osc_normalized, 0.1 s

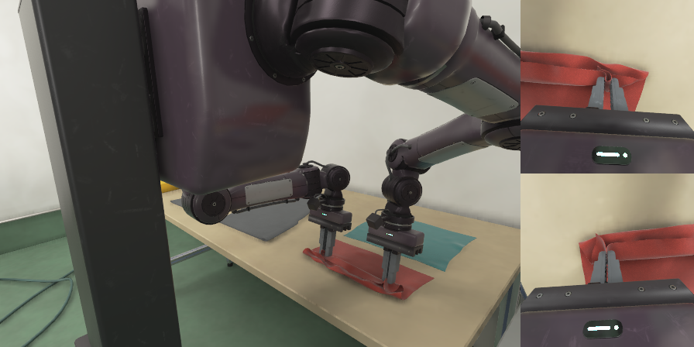R 438 -89 31, -17 0 -99, 0 100 0, 2. L 439 97 29, -17 0 -99, 0 100 0, 9. Base. Camera -191 -405 455, 61 75 -24, 77 -64 -5

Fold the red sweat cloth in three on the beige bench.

[0.006, -0.014, 0.002, 0.000, 0.000, 0.000, 0.71, 0.006, 0.011, 0.003, 0.000, 0.000, 0.000, 0.56, 0.000, 0.000, 0.000]
